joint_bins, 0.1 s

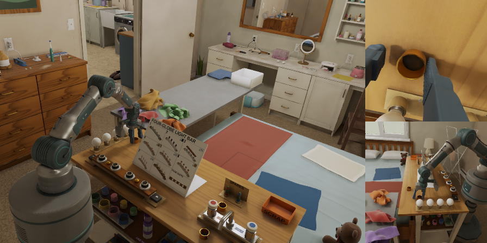R joints -16 57 78 0 45 -75, 667 177 817, 1 0 -100, -100 0 -1, 64. Torso joints 187. Base. Camera -485 -1060 1863, 72 52 -46, 62 -78 7

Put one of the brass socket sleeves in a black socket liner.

128 128 128 128 128 128 101 128 128 128 128
